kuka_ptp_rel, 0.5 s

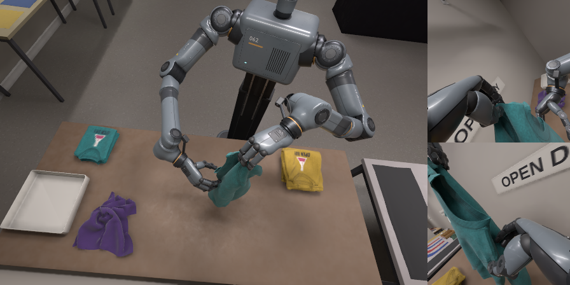R joints 41 36 -36 79 111 -57 5, 598 -11 339, -48 73 -48, 83 55 0, 42, tips 17 18 124, 26 77 125, 6 77 124, -15 77 121. L joints 41 51 -28 127 43 -62 32, 596 67 557, 39 -25 -89, -73 50 -46, 0, tips 17 -45 121, 24 -58 125, 6 -56 124, -13 -52 121. Torso joints 870. Base. Camera 877 40 1085, -48 -13 -87, -39 92 7

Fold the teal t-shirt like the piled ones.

R: PTP_REL {A1 -1.41, A2 -1.32, A3 -1.77, A4 2.11, A5 -2.07, A6 2.98, A7 1.07}
R: GRIP(43.2)
L: PTP_REL {A1 0.00, A2 0.00, A3 0.00, A4 -0.05, A5 0.02, A6 0.03, A7 -0.03}
